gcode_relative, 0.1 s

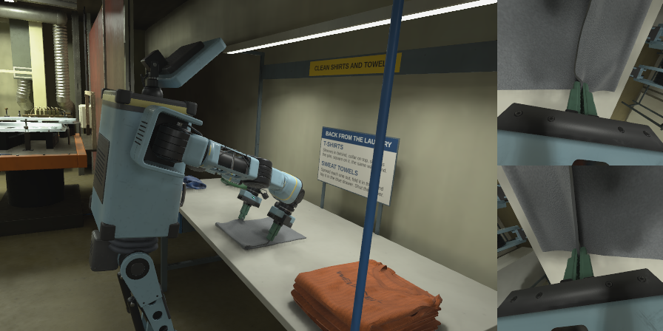R 471 -117 832, -50 0 -87, 87 0 -50, 3. L 474 136 835, -48 -13 -87, -87 0 49, 3. Base. Camera -308 -1213 1404, 50 84 -20, 86 -50 6

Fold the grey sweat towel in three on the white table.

T1 G91 G1 X0.0 Y0.0 Z0.0 A0.0 B0.0 C0.0 S15.5
T2 G91 G1 X0.0 Y0.0 Z0.0 A0.0 B0.0 C0.0 S15.8
